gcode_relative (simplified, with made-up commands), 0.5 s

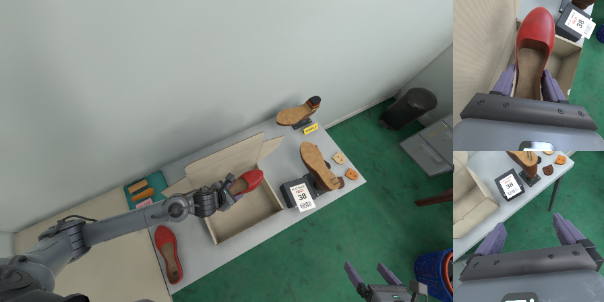R 289 -406 1078, 62 23 -75, 31 -95 -4, 94. L 396 54 1005, 51 -32 -80, -54 -84 0, 53. Base. Head 20 66. Camera 216 20 1791, 38 14 -91, 34 -94 0

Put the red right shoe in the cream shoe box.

T2 G91 G1 X6.4 Y12.7 Z-86.5 A0.0 B0.0 C0.8 S47.0
